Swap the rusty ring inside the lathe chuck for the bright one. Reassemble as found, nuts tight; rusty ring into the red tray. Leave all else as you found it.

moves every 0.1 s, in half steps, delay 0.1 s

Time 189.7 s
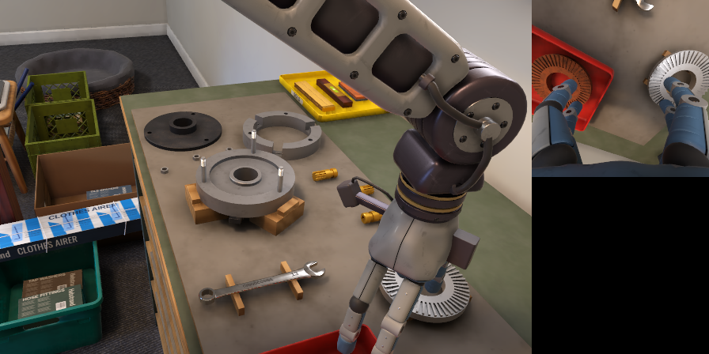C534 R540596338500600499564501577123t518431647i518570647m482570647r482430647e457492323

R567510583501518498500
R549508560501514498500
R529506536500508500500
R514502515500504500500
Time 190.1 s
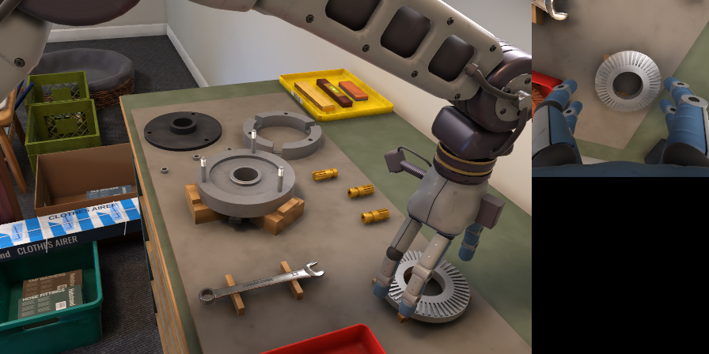C534 R554599356500600500574500568123t518431647i518570647m482570647r482430647e469504332

hold
hold
hold
hold
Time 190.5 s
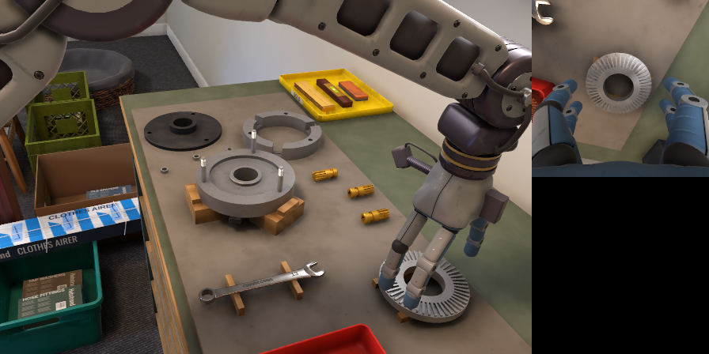C534 R556599358500600500575501566123t518431647i518570647m482570647r482430647e470506333

R498508499
R495516497
R495520497
R498522499
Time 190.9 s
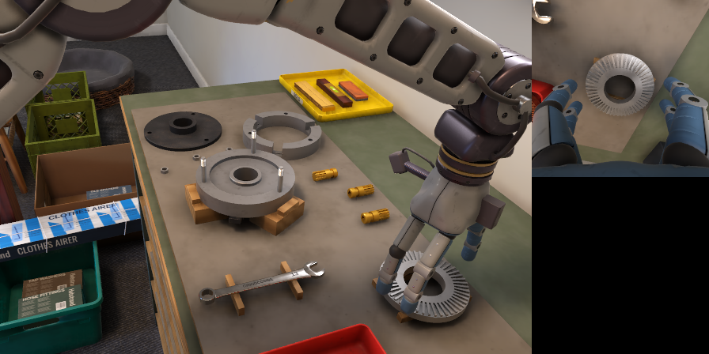C534 R555601357500600500575500566123t518431647i518570647m482570647r482430647e470506333

R500520498
R500516500t500503500i500499500m500498500r500502500
R500510500500502500500t500506500i500495500m500495500r500505500
Rt500509500i500492500m500492500r500508500
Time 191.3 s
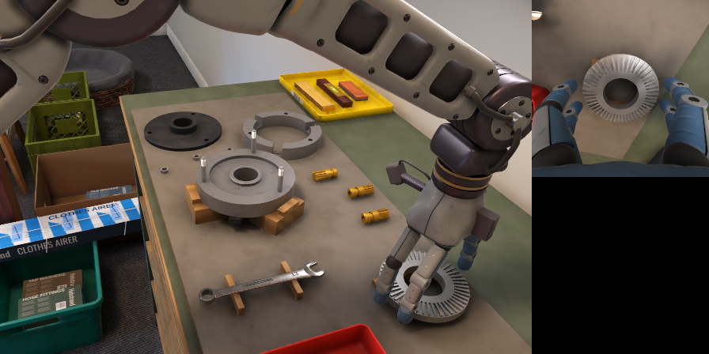C534 R555605357500600500575500566121t518432647i518569647m482569647r482432647e471507333

Rt500510500i500490500m500490500r500510500
Rt500508500i500489500m500489500r500511500
Rt500497500i500499500m500499500r500501500
Rt500505502i500485502m500485502r500514502
Rt500516503i500470502m500470502r500530502
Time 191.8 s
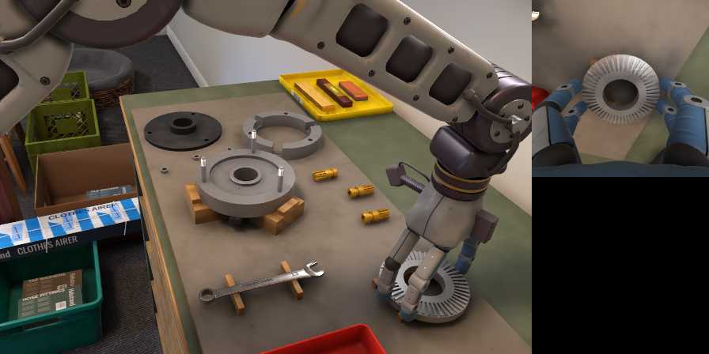C534 R555606357500600500575501566107t518439646i518562646m482562646r482439646e471508334

R498498500502498500500t500525502i500459499m500458499r500542499
Rm500460499
R500500500t500524501i500461499
R500500500500500498500
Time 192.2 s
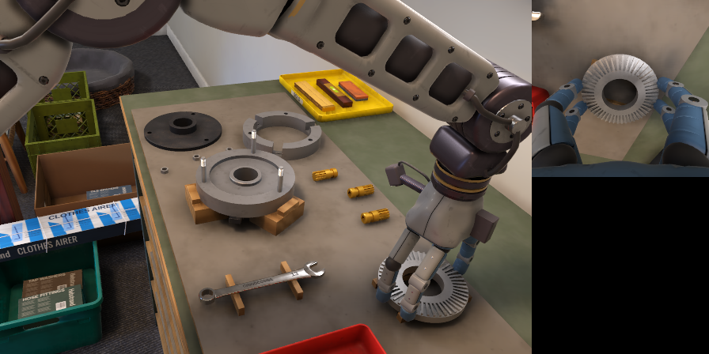C534 R555605357499600500575500566104t519440648i518559647m482559647r482440647e471507333

hold
hold
R502490500
R500478500
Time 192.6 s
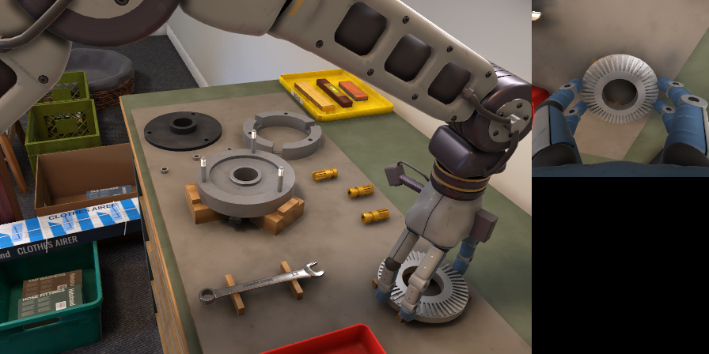C534 R555605357500600500575500567104t519440648i518559647m482559647r482440647e471507334

R498456500
R495436505
R486424512500502500500
R478424518500504500500
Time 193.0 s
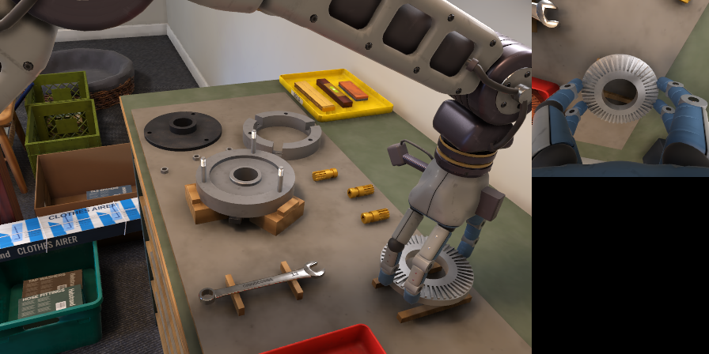C534 R554596358500600500575500566104t519440648i518559647m482559647r482439647e468505333

R467434526500506500500
R459450535500508500500
R445460544500508500500
R434468551500510500500
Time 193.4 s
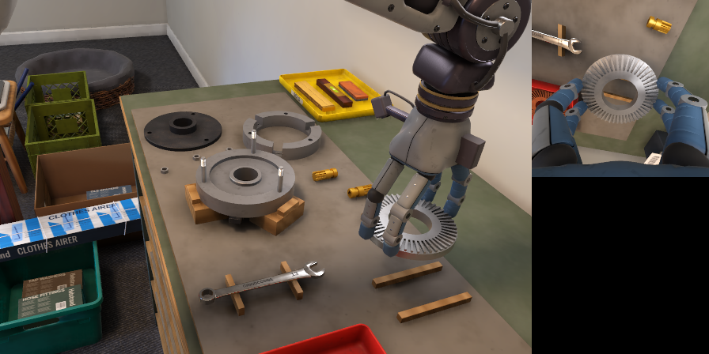C534 R546584364500600500578500562104t519440648i518559647m482559647r482439647e461498334

R420474562500514502500
R410480571500514502500
R405480574500514500500
R407478574500516500500t499524501i501462499r501542499
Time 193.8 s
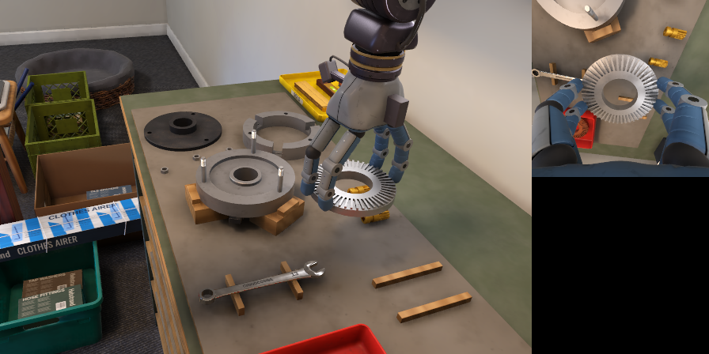C534 R528580379500600500584500554104t519440648i518559647m482559647r482439647e449490338

R407478574500516502500
R407480574500516502500
R415482566500514500500
R429484556500510500500
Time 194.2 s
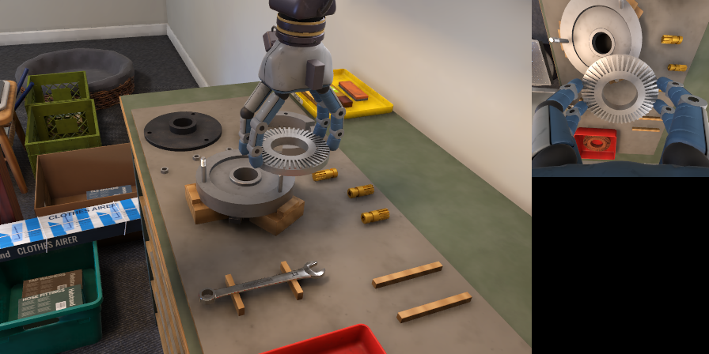C534 R507576395500600500590500544104t519439648i518559647m482559647r482439647e436485341

R447494544500508502500
R458508533500506502500
R470522522500506500500
R481532515
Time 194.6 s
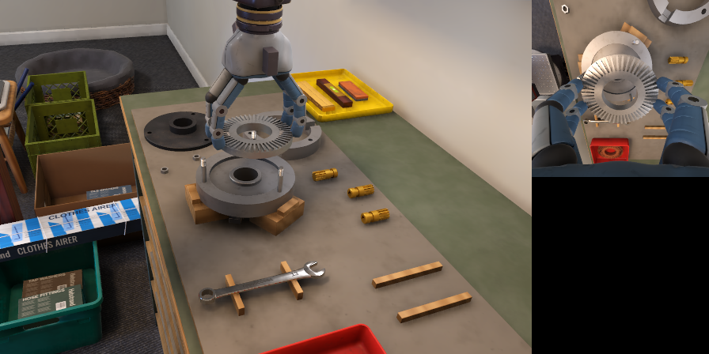C534 R496577403500600500592500538104t519439648i518559647m482559647r482439647e430483344

R490548509
R495556503i501462499m501462499r501543498
R498546500
R500526500
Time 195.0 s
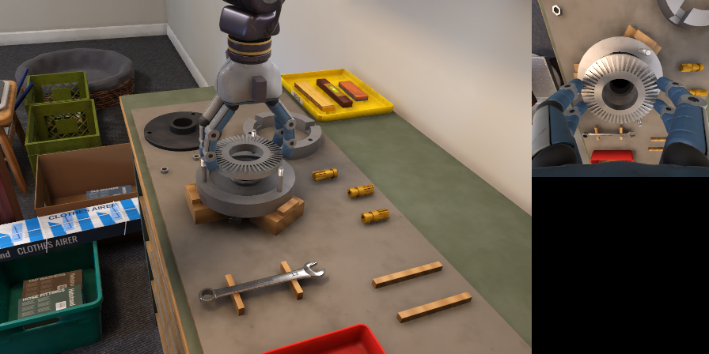C534 R494589405500600500593500537104t519440648i518559647m482559647r482439647e432485347

R500510500
hold
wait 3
R500496500
R500500500
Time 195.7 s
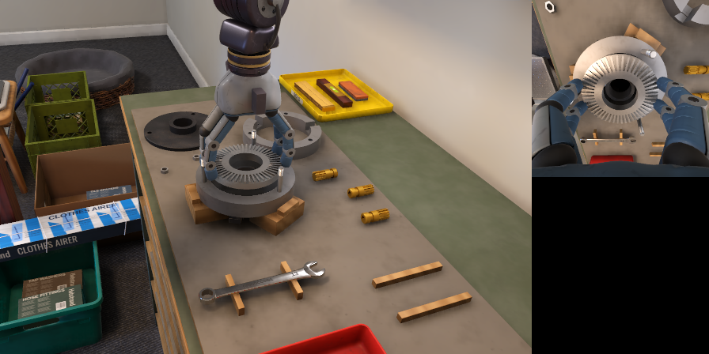C534 R494592405500600500593500537104t519440648i518559647m482559647r482439647e433486348

R500502500
R500502498
R500502498
R500502500
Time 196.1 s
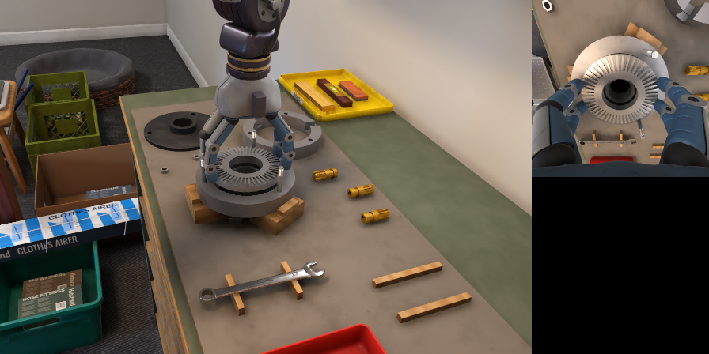C534 R494593405500600500593500537104t519440648i518559647m482559647r482439647e433486349

R500504500
R500506500i501462499m501462499r501543498
R500504500i501462499m501462499r501543498
Ri501462499m501462499r501543498
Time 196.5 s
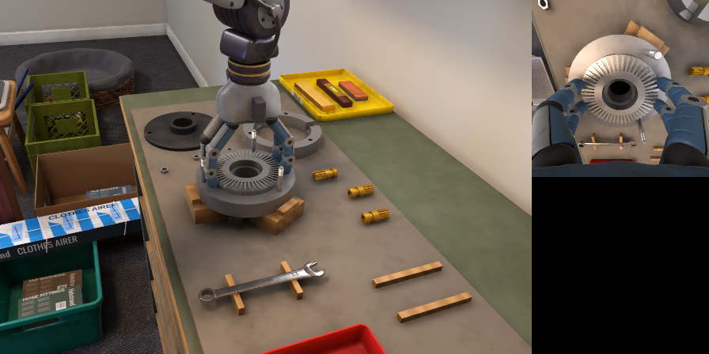C534 R494595405500600500593500537104t519440648i518559647m482559647r482440647e434486349

Ri501462499m501462499r501543498
Ri501462499m501462499r501543498
Ri501462499m501462499r501543498
R500500500t499512501i501481501m501480501r501522501
R500498500500500502500t500499500i500500501m500500501r500500501
Ri500501500m500501500r500499500
hold
Rt500499500i500501500m500501500r500500501
